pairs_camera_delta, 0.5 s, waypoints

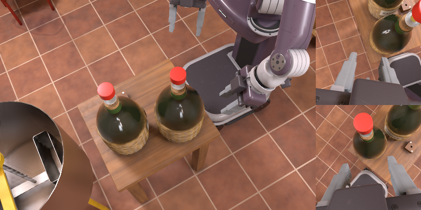R 79 -221 920, -6 80 59, -97 -18 15, 67. L 188 -7 869, -42 38 82, 1 -90 43, 41. Base. Camera 1219, -7 -42 -91

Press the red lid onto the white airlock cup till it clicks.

done
